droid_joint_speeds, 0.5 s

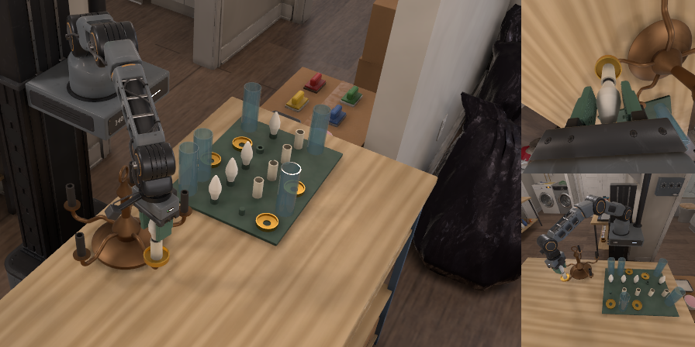R joints 38 59 52 0 68 66, 546 -375 184, 0 0 -100, -97 24 0, 41. Torso joints 588. Base. Camera 1191 -1239 1259, -33 69 -64, 87 49 9

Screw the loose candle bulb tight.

[0.00, 0.00, 0.00, 0.00, 0.00, -1.98, 0.57, 0.000, 0.000, 0.000, 0.000]
